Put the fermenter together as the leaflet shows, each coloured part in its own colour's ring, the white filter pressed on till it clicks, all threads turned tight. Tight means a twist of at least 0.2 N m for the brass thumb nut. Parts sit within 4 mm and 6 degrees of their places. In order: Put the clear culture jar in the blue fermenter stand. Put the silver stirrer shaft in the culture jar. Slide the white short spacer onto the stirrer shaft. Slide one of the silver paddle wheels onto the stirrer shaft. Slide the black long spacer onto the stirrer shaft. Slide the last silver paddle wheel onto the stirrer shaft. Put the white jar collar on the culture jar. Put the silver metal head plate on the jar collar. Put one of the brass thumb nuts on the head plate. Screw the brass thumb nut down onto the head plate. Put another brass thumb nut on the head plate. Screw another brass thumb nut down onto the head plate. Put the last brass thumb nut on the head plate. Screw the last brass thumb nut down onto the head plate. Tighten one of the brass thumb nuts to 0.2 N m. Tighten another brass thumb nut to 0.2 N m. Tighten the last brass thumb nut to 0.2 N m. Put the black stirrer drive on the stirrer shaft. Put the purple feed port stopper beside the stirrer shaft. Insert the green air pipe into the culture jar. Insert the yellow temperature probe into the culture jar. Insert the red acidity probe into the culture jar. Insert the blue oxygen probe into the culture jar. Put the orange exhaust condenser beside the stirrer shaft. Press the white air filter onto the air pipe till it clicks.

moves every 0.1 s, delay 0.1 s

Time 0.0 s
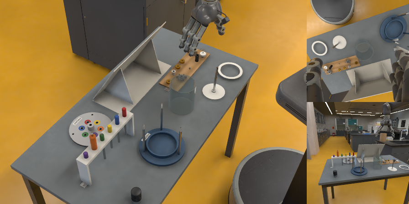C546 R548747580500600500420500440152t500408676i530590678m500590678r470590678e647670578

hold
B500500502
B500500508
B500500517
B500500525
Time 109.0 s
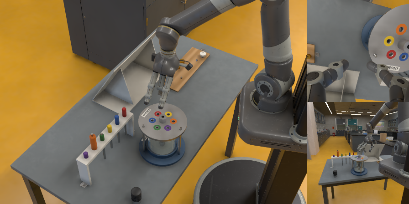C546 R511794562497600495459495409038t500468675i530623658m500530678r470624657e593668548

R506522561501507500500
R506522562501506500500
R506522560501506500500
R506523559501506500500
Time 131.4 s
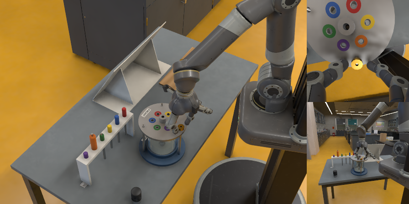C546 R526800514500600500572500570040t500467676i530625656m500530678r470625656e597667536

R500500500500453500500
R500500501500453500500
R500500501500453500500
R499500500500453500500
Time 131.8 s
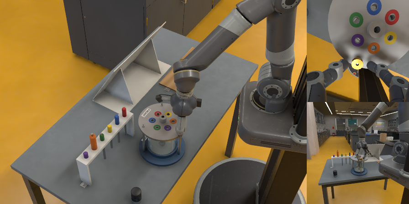C546 R525800514500600500508500600040t500467676i530625656m500530678r470625656e597667536

R499500500500452499500
R500500500500452499500e497500505
R500499500500453500500
R499499501500451500500
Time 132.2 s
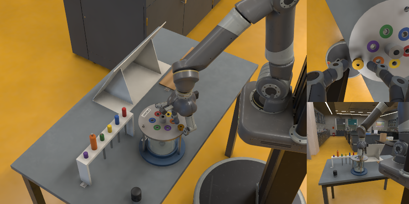C546 R525800514500600500440500580040t500467676i530625656m500530678r470625656e596667537

R499500499500452500500
R499500499500453500500
R500500500500453500500
R500500500500453500500
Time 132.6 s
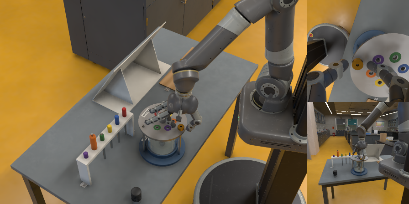C546 R525800513500600500402500518040t500467676i530625656m500530678r470625656e596667538

R500500500500453500500
R500500500500453500500
R500500500500453500500
R500500500500453500500
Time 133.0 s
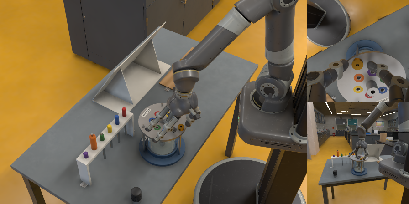C546 R525800513499600500415499447040t500467676i530625656m500530678r470625656e596667538

R500500499500453500500
R501499499501453500500
R501499500501453500500
R501500500500453499500
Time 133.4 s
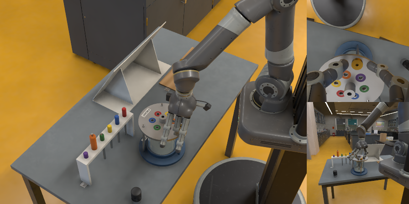C546 R525800513499600500472500404040t500467676i530625656m500530678r470625656e596667538

R500500500500453499500e497501506
R500500500500453500500
R500500501500453500500
R501500500500453500500
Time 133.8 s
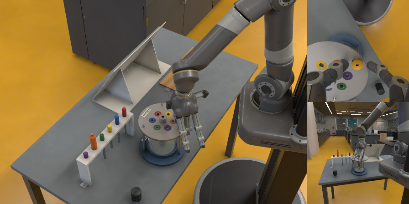C546 R525800513500600500544500410040t500467676i530625656m500530678r470625656e596667540

R501500500500453500500
R501500500500453500500
R500499500500459500500
R500500500500477500500
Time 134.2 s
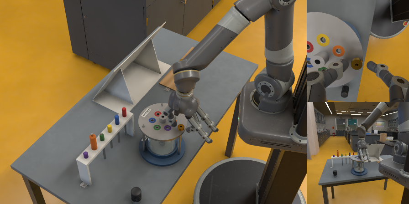C546 R526800513500600500592500461040t500467676i530625656m500530678r470625656e596667540

hold
hold
Rt500504500m500496500
Rt500508500m500487498
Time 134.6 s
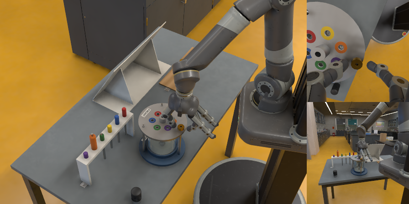C546 R525800513500600500596500473040t500467676i530625656m500530678r470625656e596667541

Rm500487498
Rm500487497
Rt500504500m500488497
Rt500505499m500487496
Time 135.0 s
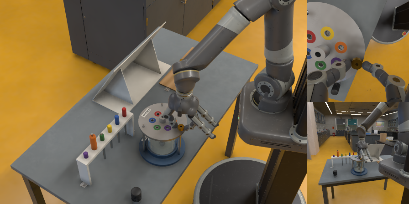C546 R526800513500600500596500473022t500473676i530625656m500519677r470625656e596667541

Rt500508498
Rt500510497
Rt500511497
Rt500513496
Rt500513495
hold
R500500500500503500500
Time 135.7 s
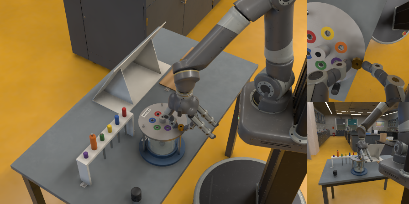C546 R525800513500600500596500473020t500475676i530625656m500519677r470625656e596667540

R500500500500520500500
R500500500500538500500
R500500500500546500500
R500499500500547500500
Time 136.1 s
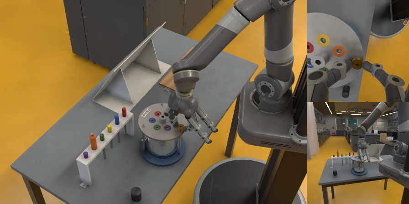C546 R525800513500600500583500445020t500475676i530625656m500519677r470625656e596667540

R500499500500547500500
R499500500500548500500
R499500500500548500500
R499500501500547500500
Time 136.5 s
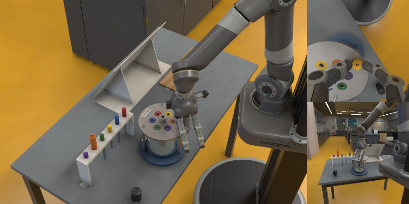C546 R525800513500600500525500403020t500476676i530625656m500519677r470625656e596667539

R500500501500547500500
R500500501500547500500
R500500501500548500500
R500500501500549500500
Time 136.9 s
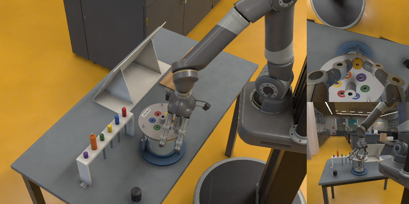C546 R525800513500600500454500411020t500476675i530625656m500520677r470625656e596667538

R500500501500548500500
R500500501500548500500
R500500501500548500500
R500500501500547500500
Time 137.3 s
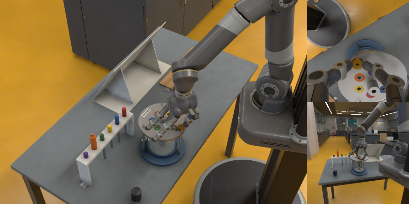C546 R525800514500600500406500467020t500476675i530626656m500520677r470626656e596667538

R500500501500547500500
R501500501500547500500
R501500501500547500500
R501500501500547500500
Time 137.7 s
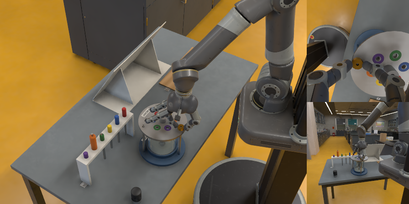C546 R525800514500600500408500539020t500476675i530626656m500520677r470626656e597667537

R501500501500547500500
R501500501500547500500
R501500501500547500500
R501500501500547500500
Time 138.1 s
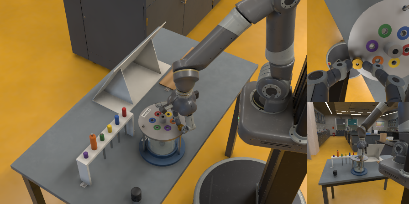C546 R525800514500600500457500590020t500476675i530626656m500520677r470626656e597667537

R501500500500548500500
R501500500500548500500
R501500500500547500500
R501500500500547500500
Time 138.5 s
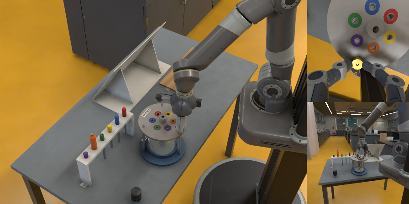C546 R525800514500600500529500596020t500476675i530626656m500520677r470626656e597667536

R501500500500540500500
R501500500500521500500
hold
hold
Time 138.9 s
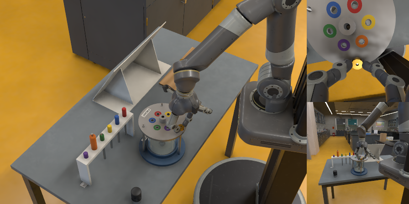C546 R525800513499600500575500566020t500476675i530626656m500520677r470626656e598667536

Rt500491500m500503500r500502498
Rt500484499m500509499
Rt500484499m500507498
Rt500490500m500510500
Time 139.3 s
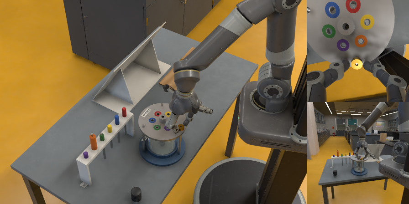C546 R526800514500600500575500566034t500467675i530626656m500524677r470626656e598667536

Rt500501500m500506501
Rt500505501m500503502
Rt500506501
hold
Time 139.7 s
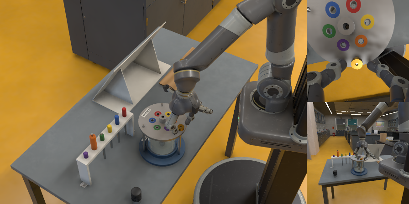C546 R526800514500600500575500566043t500464675i530626656m500531678r470626656e598667536

hold
hold
hold
R500500500500480500500
R500500500500459500500
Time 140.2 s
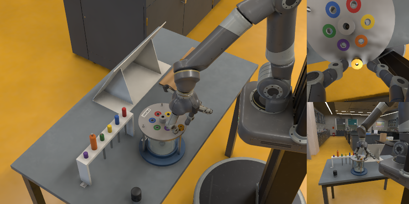C546 R526800514500600500572500570040t500467676i530626656m500531678r470626656e598667536

R499500501500453500500
R499500501500453500500
R500500500500453500500
R500500500500453500500
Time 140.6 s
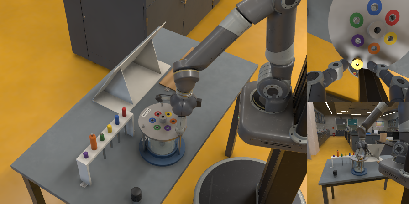C546 R525800514500600500508500600040t500467676i530626656m500531678r470626656e597667536

R500499500500453500500e497500504
R499499500500453500500
R499500501500451500500
R500500500501451500500
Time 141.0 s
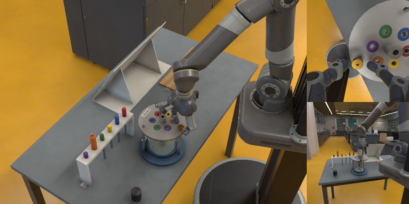C546 R525800514500600500439500579040t500467676i530626656m500531678r470626656e597667537

R500500500501452500500
R500500500500453500500
R499500500500453499500
R499500500500453499500
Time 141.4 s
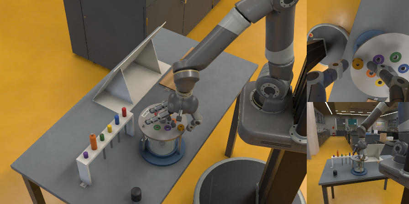C546 R525800514500600500402500517040t500467676i530626656m500531678r470626656e596667538

R500500499500453500500
R500499499500453500500
R500499499500453500500
R500500500500453500500
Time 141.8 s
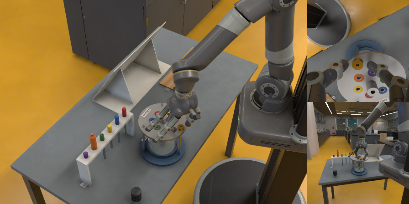C546 R525800513500600500415500447040t500467676i530626656m500531678r470626656e596667538

R500500500500453500500
R501500500500453500500
R501500500500453500500
R500500500500453500500
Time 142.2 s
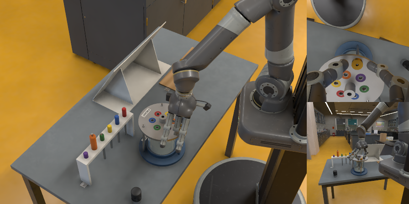C546 R525800513500600500472500404040t500467676i530626656m500531678r470626656e596667538

R500500500500453500500
R501500500500453500500
R501500500501453500500
R501499500501453500500e499501505
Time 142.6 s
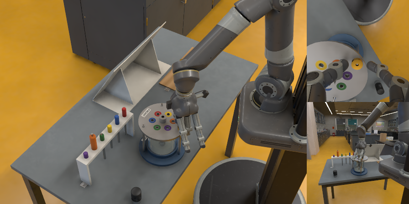C546 R525800513500600500544500410040t500467676i530626656m500531678r470626656e596667539

R500500500500453500500
R500500501500453500500
R501500500500459500500
R500500500500478500500
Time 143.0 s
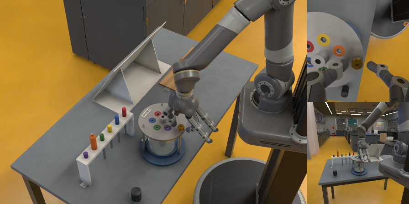C546 R525800513500600500592500462040t500467676i530626656m500531678r470626656e596667540

R500500500500494500500
hold
hold
Rt500508500m500492501
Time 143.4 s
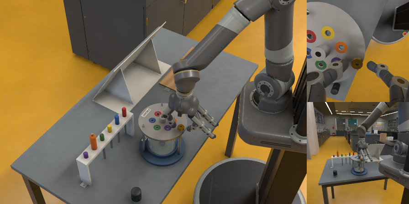C546 R525800513500600500596500473040t500467676i530626656m500531678r470626656e596667541

Rm500487498
Rm500486497
Rm500486496
Rt500504500m500487497
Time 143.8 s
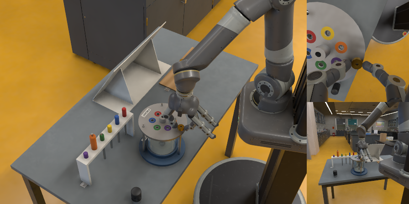C546 R525800513500600500596500473023t500473676i530626656m500520677r470626656e596667541

Rt500506500m500486496
Rt500508499
R499500501t500510498
Rt500511496
Rt500511495
hold
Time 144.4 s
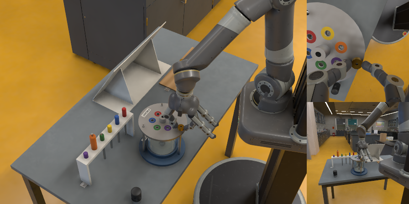C546 R525800513500600500596500473020t500474677i530626656m500518678r470626656e596667540

hold
R500500500500520500500
R500500500500540500500
R499500500500547500500
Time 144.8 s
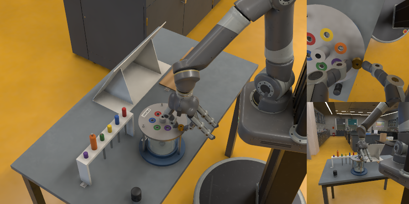C546 R525800513500600500592500461020t500475676i530626656m500519678r470626656e596667540

R499500500500548500500
R499500500500547500500
R500500500500547500500
R500501500500547500500
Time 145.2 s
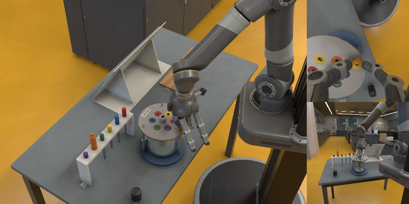C546 R525800513500600500543500410020t500475675i530626656m500519678r470626656e596667539

R500501501500547500500
R500500501500547500500
R500500501500548500500
R500501501500548500500
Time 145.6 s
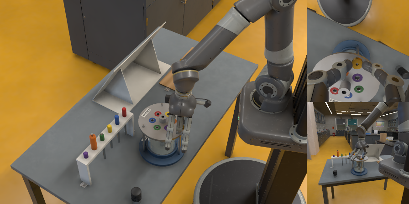C546 R525800513500600500471500404020t500476675i530626656m500519678r470626656e596667539

R500501501500547500500
R500500501500547500500
R500500501500547500500
R501501501500547501500
